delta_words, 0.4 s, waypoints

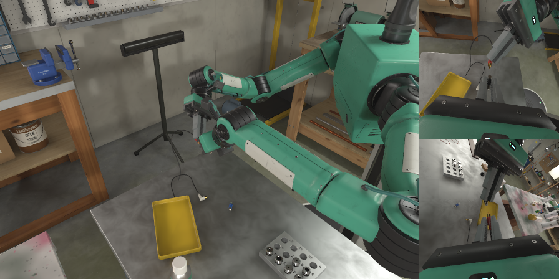R -38 545 731, -5 52 -85, -65 -67 -37, 9. L -7 540 669, -32 76 56, 86 -1 50, 9. Camera 750, 0 61 79, 100 1 0

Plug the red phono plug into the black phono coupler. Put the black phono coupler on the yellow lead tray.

R right 4 near 4 tipright 1 close 9 L right 0 close 9
